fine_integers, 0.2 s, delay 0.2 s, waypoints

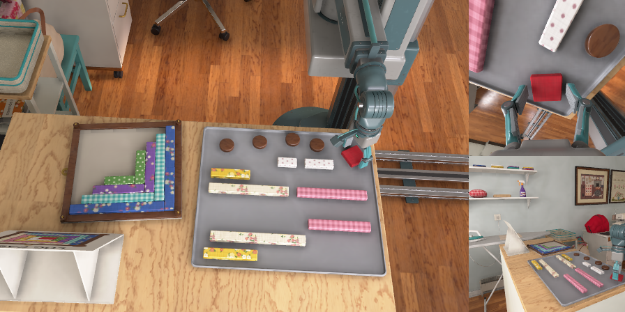R 16 467 26, 0 0 -100, 49 -87 0, 69. Camera 373 1256 1220, -1 -54 -84, -100 -3 3
1581,46738,2612,30356,7961,-16,6867

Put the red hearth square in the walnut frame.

1513,46669,2522,30368,7902,11,4864
